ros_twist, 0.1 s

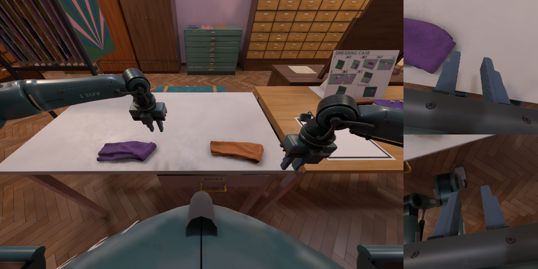R 345 -286 916, -1 0 -100, -2 -100 0, 27. L 515 182 924, 17 0 -99, -1 -100 0, 28. Base. Head 0 45. Camera 111 0 1295, 71 0 -71, 0 -100 0

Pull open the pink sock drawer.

right_twist: {linear: {x: 0.000, y: 0.000, z: 0.000}, angular: {x: 0.00, y: 0.00, z: 0.00}}
right_gripper: {position: 0.027}
left_twist: {linear: {x: 0.000, y: 0.000, z: 0.000}, angular: {x: 0.00, y: 0.00, z: 0.00}}
left_gripper: {position: 0.028}
cmd_vel: {linear: {x: -0.280, y: 0.018}, angular: {z: -0.02}}
head: {pan: 0.00, tilt: 0.00}
